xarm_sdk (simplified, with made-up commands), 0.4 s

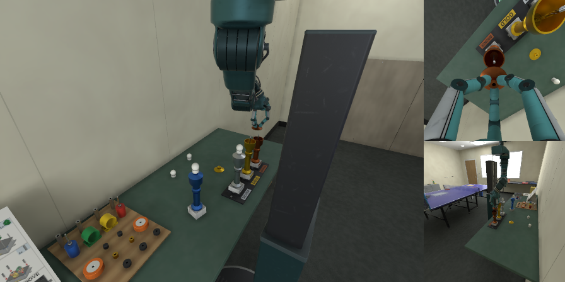R 188 -529 263, 0 1 -100, 96 28 0, 14, tips 0 -16 152, 12 7 152, -14 8 152. Base. Camera -135 461 697, 47 -75 -47, -85 -53 1
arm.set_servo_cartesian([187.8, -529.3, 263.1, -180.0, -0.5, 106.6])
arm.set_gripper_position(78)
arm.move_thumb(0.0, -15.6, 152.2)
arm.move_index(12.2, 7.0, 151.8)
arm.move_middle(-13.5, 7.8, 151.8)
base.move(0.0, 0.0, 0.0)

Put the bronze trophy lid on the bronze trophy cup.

arm.set_servo_cartesian([187.8, -529.4, 258.5, -180.0, -0.3, 106.5])
arm.set_gripper_position(3)
arm.move_thumb(-1.0, 0.4, 144.2)
arm.move_index(-8.3, 3.5, 141.3)
arm.move_middle(7.1, 5.3, 142.2)
